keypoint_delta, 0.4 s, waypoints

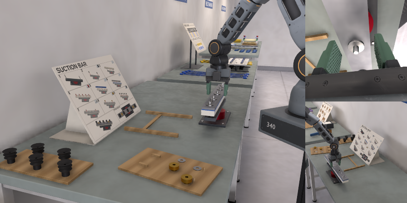R 277 293 1216, 0 100 0, 94 0 -35, 60. Base. Camera 416, 0 27 96, 100 0 0

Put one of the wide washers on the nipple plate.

R473464440524500495477501506 B500500500
